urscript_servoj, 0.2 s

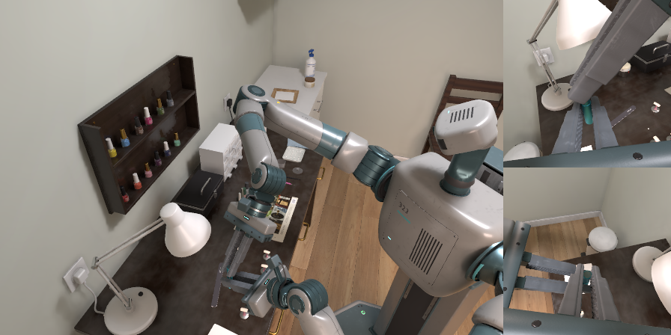R joints 118 48 -107 129 -105 63 64, 602 -157 328, 55 24 -80, 39 -92 0, 12. L joints 64 18 -62 116 -132 61 27, 602 -162 280, 41 -78 -48, -88 -47 1, 15. Torso joints 666. Camera 788 361 1094, -34 -71 -62, -90 44 0
servoj([2.0676, 0.8348, -1.8611, 2.2437, -1.8360, 1.0941, 1.1134]) # right
rq_move(231) # right
servoj([1.1186, 0.3101, -1.0866, 2.0232, -2.3028, 1.0638, 0.4716]) # left
rq_move(226) # left
set_torso([0.666])

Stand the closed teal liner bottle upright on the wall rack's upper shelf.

servoj([2.0676, 0.8348, -1.8612, 2.2434, -1.8343, 1.0939, 1.1133]) # right
rq_move(241) # right
rq_move(237) # left
